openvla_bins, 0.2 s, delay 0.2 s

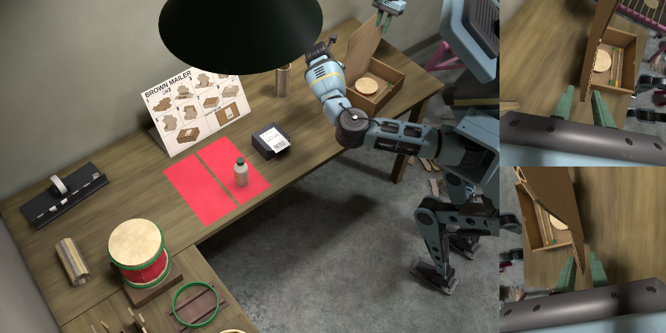R 501 -530 2038, -17 78 61, -75 -50 43, 24. L 310 -341 1924, 42 12 90, 75 51 -42, 31. Base. Camera 1531, -3 -59 -81

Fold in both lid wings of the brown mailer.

128 128 128 127 127 129 0 128 128 128 128 128 128 58 128 128 128
